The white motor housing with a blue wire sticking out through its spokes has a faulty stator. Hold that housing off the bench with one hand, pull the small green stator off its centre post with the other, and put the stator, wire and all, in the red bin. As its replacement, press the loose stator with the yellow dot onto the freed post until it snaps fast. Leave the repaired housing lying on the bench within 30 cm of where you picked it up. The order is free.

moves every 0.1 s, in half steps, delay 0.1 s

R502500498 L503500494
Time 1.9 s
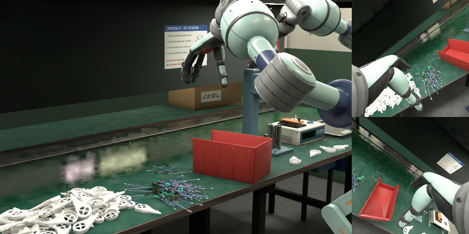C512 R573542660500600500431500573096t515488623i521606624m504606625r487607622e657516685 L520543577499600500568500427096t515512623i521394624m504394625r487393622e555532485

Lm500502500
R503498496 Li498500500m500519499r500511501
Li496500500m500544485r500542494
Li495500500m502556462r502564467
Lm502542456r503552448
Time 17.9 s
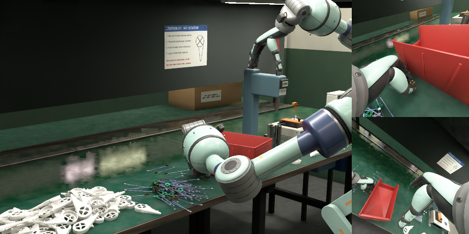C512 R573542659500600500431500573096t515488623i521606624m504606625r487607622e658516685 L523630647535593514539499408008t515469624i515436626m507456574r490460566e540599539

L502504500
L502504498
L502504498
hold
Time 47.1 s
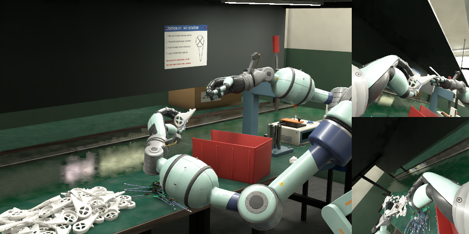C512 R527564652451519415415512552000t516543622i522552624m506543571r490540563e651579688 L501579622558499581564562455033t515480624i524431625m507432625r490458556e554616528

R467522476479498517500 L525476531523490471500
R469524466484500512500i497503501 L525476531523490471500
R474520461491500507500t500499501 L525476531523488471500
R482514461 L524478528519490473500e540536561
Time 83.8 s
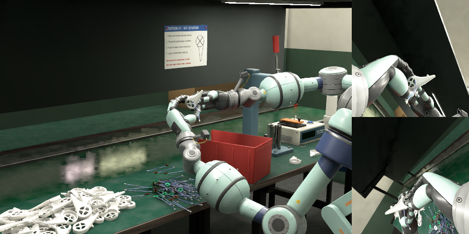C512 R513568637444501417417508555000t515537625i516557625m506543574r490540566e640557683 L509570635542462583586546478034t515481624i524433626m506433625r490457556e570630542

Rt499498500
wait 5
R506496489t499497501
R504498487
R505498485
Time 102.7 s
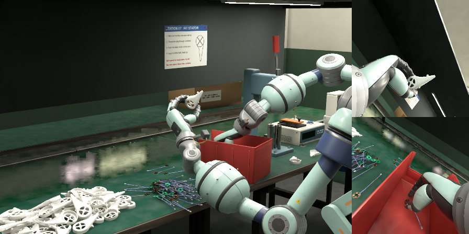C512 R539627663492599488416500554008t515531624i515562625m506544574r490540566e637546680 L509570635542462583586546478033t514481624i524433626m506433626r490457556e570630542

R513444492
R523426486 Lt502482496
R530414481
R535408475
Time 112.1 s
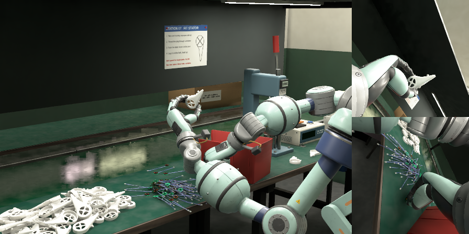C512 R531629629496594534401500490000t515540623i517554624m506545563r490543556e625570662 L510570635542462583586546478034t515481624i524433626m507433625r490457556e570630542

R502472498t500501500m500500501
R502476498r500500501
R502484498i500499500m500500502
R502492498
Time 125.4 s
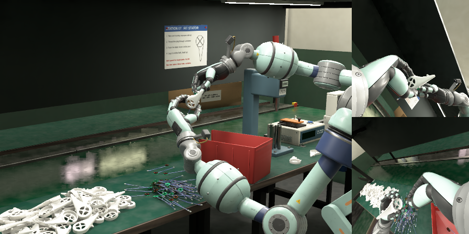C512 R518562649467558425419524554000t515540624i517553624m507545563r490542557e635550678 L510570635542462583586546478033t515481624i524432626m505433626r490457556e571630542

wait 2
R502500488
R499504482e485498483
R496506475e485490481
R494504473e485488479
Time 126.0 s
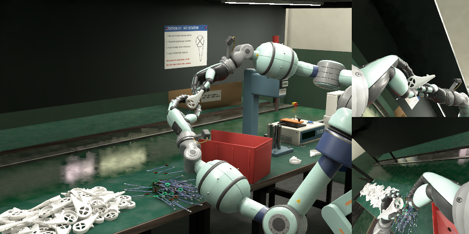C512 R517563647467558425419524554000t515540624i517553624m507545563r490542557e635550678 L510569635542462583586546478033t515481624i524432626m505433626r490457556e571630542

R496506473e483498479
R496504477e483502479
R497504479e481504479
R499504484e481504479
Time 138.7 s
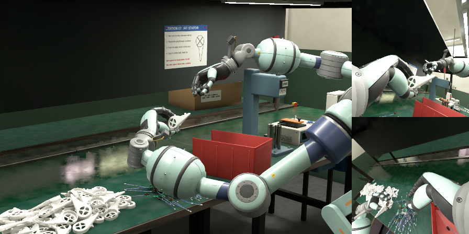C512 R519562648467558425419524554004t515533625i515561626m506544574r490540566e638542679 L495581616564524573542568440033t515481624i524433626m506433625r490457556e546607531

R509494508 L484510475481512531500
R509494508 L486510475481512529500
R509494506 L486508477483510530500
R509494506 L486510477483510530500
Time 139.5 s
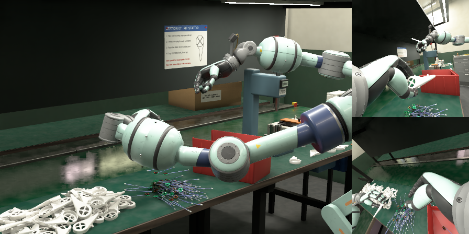C512 R521560653467558425419524554004t515533625i515561626m506544574r490540566e640542682 L486589605554571546499556417033t515481624i524433625m506433625r490457556e533583536

R511494508 L491510478481512531500
R509494506 L491510478481512531500
R509494506 L489512478481512529500
R509494508 L490512476481510529500
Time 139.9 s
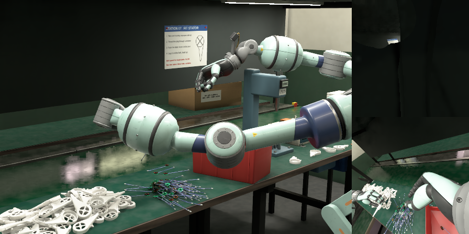C512 R522559655467558425419524554004t515533625i515561626m506544574r490540566e641542683 L482592600539587530480540411033t515481624i524433625m506433625r490457556e531575539

R509494508 L492512476483510530500
R509494506 L492514476483512530500
R509494506 L491518478481512529500
R509494506 L491522478481512529500
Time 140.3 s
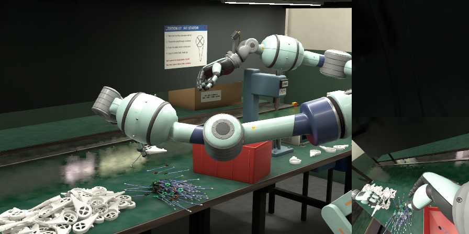C512 R523559657467558425419524554004t515533625i515561626m506544574r490540566e642542684 L478596594521597515465521409033t515481624i524433625m506433625r490457556e530572538

R509494508 L493534479483510528500
R509494506 L495548479486508526500e500506500
R509494506 L501558480488506520500
R509492506 L507562485494504509500
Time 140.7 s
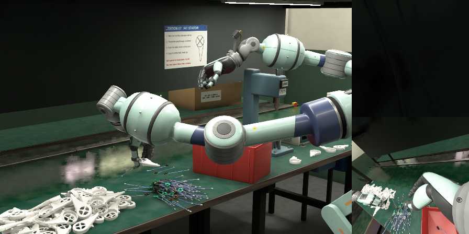C512 R524558659467558425419524554004t515533625i515561626m506544574r490540566e643541685 L475606590503600502456503410033t515481624i524433625m506433625r490457556e531574533

R509494506 L509556493
R508496503 L509544495
R506498501 L509526497
L507510497
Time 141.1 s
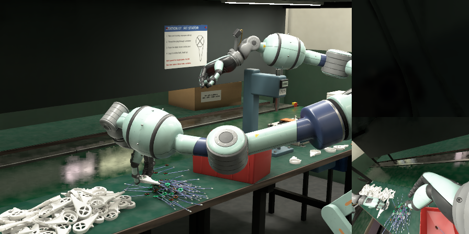C512 R525557660467558425419524554004t515533625i515561626m506544574r490540566e644541685 L475616589502600501455502410033t515481624i524433625m506433625r490457556e533579531

hold
hold
hold
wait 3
L509506497
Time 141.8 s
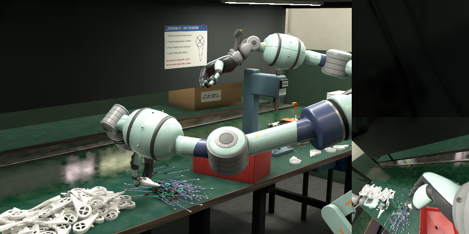C512 R525557660467558425419524554004t515533625i515561626m506544574r490540566e644541685 L476616589502600501456502410033t515481624i524433625m506433625r490457556e533579531

L513516496500502502500
L515524494500504502500
L515526494502504500500
L515526492502502500500
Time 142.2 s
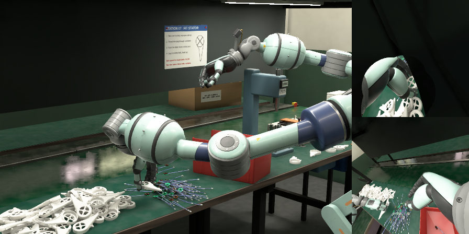C512 R525557660467558425419524554004t515533625i515561626m506544574r490540566e644541685 L477621589502600501453502412033t515481624i524433625m506433625r490457556e534582529

L516524490
L514522490
L513522492
L513520492
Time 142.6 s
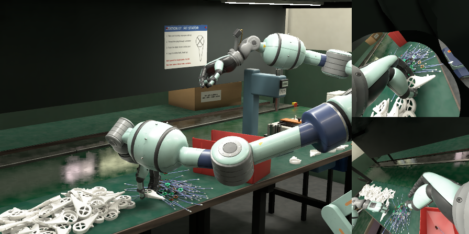C512 R525557660467558425419524554004t515533625i515561626m506544574r490540566e644541685 L480626587501600501453502412033t515481624i524433625m506433625r490457556e535584526

L512518492
L509514493
L507510495
hold
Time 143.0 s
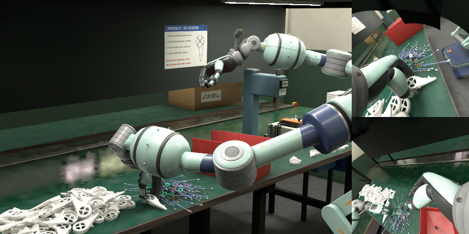C512 R525557660467558425419524554004t515533625i515561626m506544574r490540566e644541685 L481629586501600501453502412033t515481624i524433625m506433625r490457556e536586524

L505502497
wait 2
Lt502475494i498512496m500509497
L505502497t502473493i498513496m500511497
L505506497t502471492i498514496
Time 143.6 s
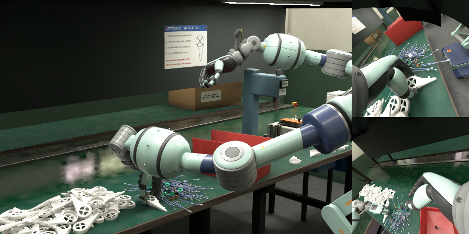C512 R525557660467558425419524554004t515533625i515561626m506544574r490540566e644541685 L481630586501600501453502412033t515481624i524433625m506434625r490457556e536586524

L505508497t502474493i498512496m500510497
L505498497t502472492i498514496m500511496
Lm500512496
hold
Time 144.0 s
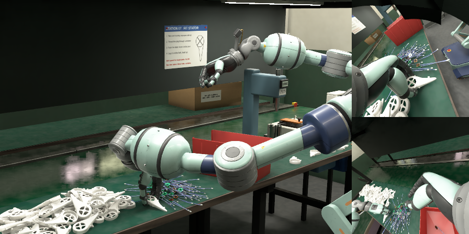C512 R525557660467558425419524554004t515533625i515561626m506544574r490540566e644541685 L481629586501600501453502412033t515480624i524433625m506433625r490457556e536586524

hold
hold
hold
Lt502480496i497511497m500508498
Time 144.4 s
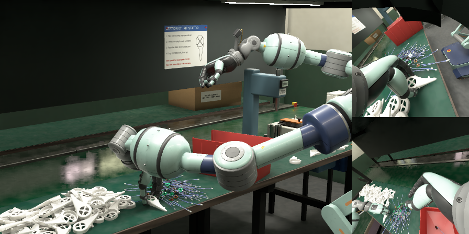C512 R525557660467558425419524554004t515533625i515561626m506544574r490540566e644541685 L481629586501600501453502412033t515480624i524433626m506433625r490457556e536586524

hold
hold
hold
hold
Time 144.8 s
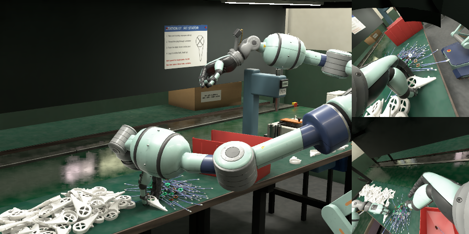C512 R525557660467558425419524554004t515533625i515561626m506544574r490540566e644541685 L481629586501600501453502412033t515481624i523432626m506433625r490457556e536586524

hold
L504500499498500502500
L504500501493500505500
L506500501490500509500
L506500503488500510500
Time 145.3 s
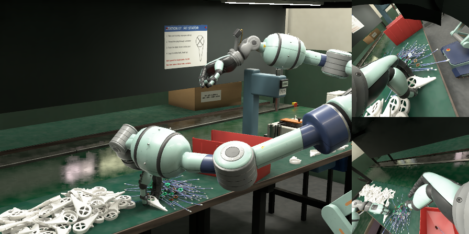C512 R525557660467558425419524554004t515533625i515561626m506544574r490540566e644541685 L481630587499600498453498412033t516481624i523432626m506433625r490457556e536586524

L506502501487500508500
L506502501488500508500
L506500501490500509500
L506500501493500505500t500480495i499511497m500507498
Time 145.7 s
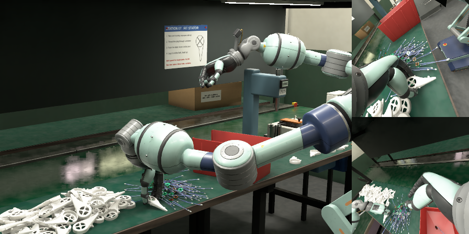C512 R525557660467558425419524554004t515533625i515561626m506544574r490540566e644541685 L481630587492599489453486413033t516481624i523432626m506433625r490457556e536585523

L504500499496500501500
hold
hold
hold
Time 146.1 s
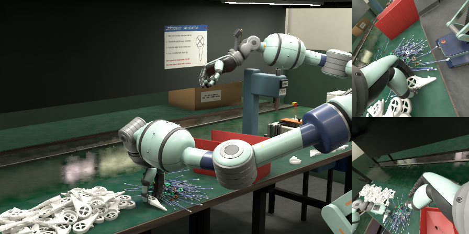C512 R525557660467558425419524554004t515533625i515561626m506544574r490540566e644541685 L481630587490599486453483413033t515481624i523433626m506433625r490457556e536585524

hold
L505502497
hold
hold
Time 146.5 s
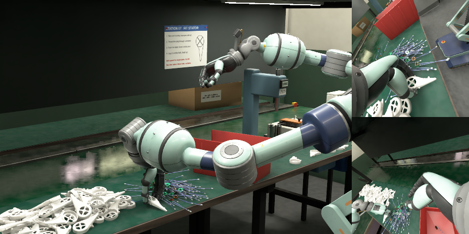C512 R525557660467558425419524554004t515533625i515561626m506544574r490540566e644541685 L482630587490599486453483413033t514481624i523433626m506433625r490457556e536585524

Lt501484497i499508498m500507499
Lt500494499i500503499m500502499
Lt500501500i500499500m500499500
hold
Lt500501500i500499500m500499500
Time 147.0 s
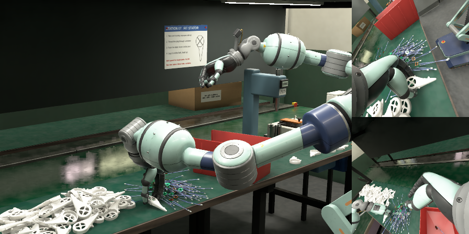C512 R525557660467558425419524554004t515533625i515561626m506544574r490540566e644541685 L482630587490599486453483413037t514483624i524431626m506431625r490457556e536585524

Li500499500
Lt500503500i500497500m500497500
Lt500504500i500493500m500493500r500501503
Lt501503500m500493500r500501505
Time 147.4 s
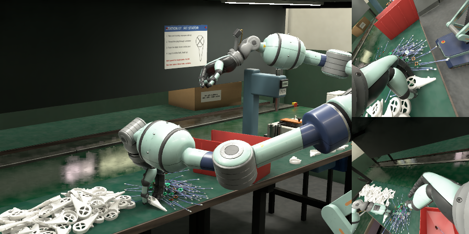C512 R525557660467558425419524554004t515533625i515561626m506544574r490540566e644541685 L482630587491599486453483413042t514485624i524428626m506428625r490457556e536585524

Lt501500500r500501505
Lt501498500m500499500r500501506
Lt500497500r500501505
Lr500501504
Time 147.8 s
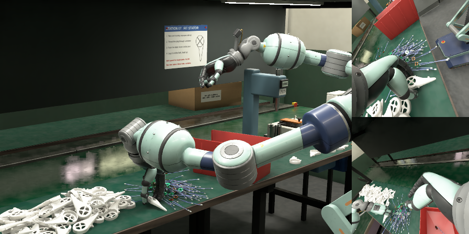C512 R525557660467558425419524554004t515533625i515561626m506544574r490540566e644541685 L482630587491599486453483413046t515485624i524424626m506424625r490459564e536585524

hold
Li500499499
L504498499
L504490499
L506478501i500500501
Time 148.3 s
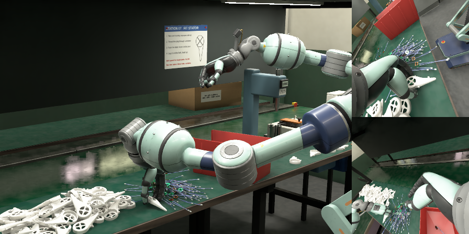C512 R525557660467558425419524554004t515533625i515561626m506544574r490540566e644541685 L482630587491599486453483413045t515483624i524423625m506424625r490459565e536585524

L508464501504496501500
L512454500508490501500r500500501
L517452495514480502500i500501500
L520454491518474503500
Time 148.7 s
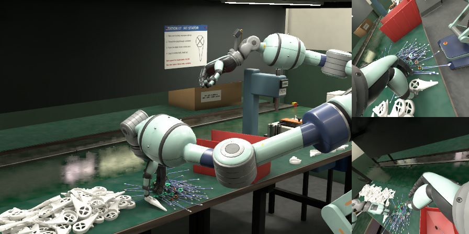C512 R525557661467558425419524554004t515533625i515561626m506544574r490540566e644541685 L483622588490599489458486410045t515483624i524423626m506424625r490459566e537583518

L520456489522472504500
L522456489522472504500
L522456488522472502500
L522456488522472502500e519472448
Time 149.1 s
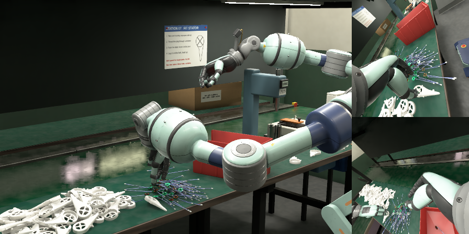C512 R525557660467558425419524554004t515533625i515561626m506544574r490540566e644541685 L487612587488599502478499402045t515483624i524424626m506424625r490459566e542578503

L523458484522470502500
L526458478520472501500
L521446485520478503500e515394456
L521478485512486502500e511406482
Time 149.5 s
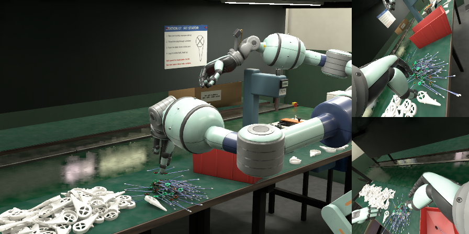C512 R525557660468558425419524554004t515533625i515561626m506544574r490540566e644541685 L491603586485598513496513401045t515483624i524424626m506424625r490459566e546565491

R504500499 L517498483504492501500
L514506486502498498500
hold
hold
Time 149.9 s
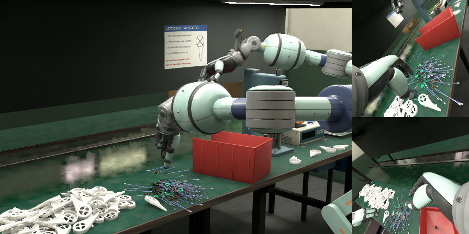C512 R525557660467558425419524554004t515533625i515561626m506544574r490540566e644541685 L492600586483597517504518402045t515483624i524424626m506424625r490459566e549546488

hold
hold
hold
hold
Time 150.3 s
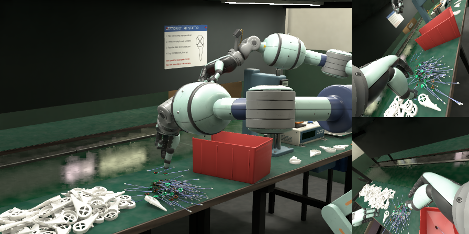C512 R525557660467558425419524554004t515533625i515561626m506544574r490540566e644541685 L492600586483597517504518402045t515483624i524424626m506424625r490459566e549546488

R505498497
hold
hold
hold
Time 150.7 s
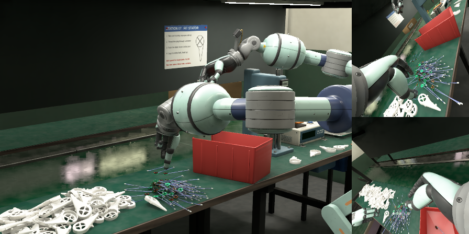C512 R525557660467558425419524554004t515533625i515561626m506544574r490540566e644541685 L492600586483597517504518402045t515483624i524424626m506424625r490459566e549546488

hold
hold
hold
hold
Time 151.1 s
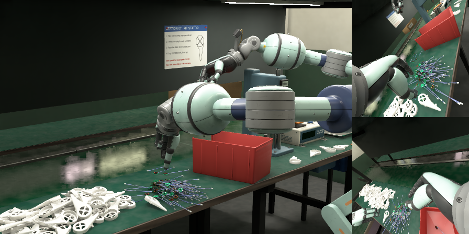C512 R525557660467558425419524554004t515533625i515561626m506544574r490540566e644541685 L492600586483597517504518402045t515483624i524424626m506424625r490459566e549546488

done
